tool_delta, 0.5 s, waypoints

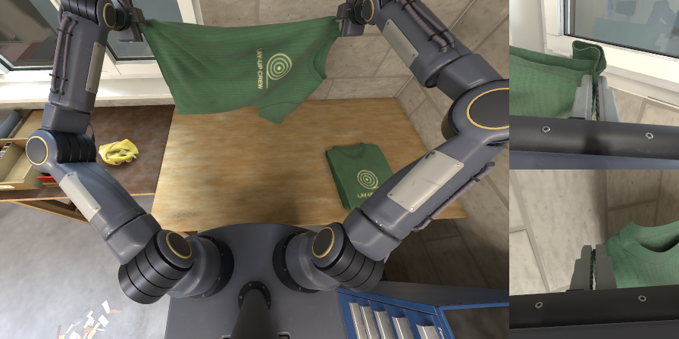R 272 278 706, -4 47 88, 3 88 -47, 3. L -350 277 676, -4 47 88, -2 -88 47, 4. Base. Head -2 61. Camera 1584, 0 88 48, 100 0 0

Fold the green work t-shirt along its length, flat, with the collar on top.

R500500500500500500497 L500500500500500500496 B500500500 E500500
